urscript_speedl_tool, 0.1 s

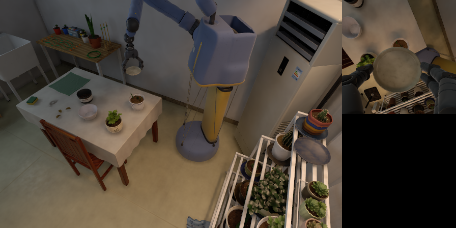R -298 921 1401, 0 100 -1, 85 1 52, 118, tips 0 -76 176, 15 63 178, -15 66 178. Base. Camera 2140, 1 72 69, 100 -2 0

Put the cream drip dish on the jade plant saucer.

speedl(in_tool([-0.005, 0.004, -0.003, 0.00, 0.00, 0.00]), a=5)
rq_move(82)
set_thumb([0.000, 0.000, 0.000])
set_index([0.000, 0.000, 0.000])
set_middle([0.000, 0.000, 0.000])
set_base([0.016, -0.006, 0.08])
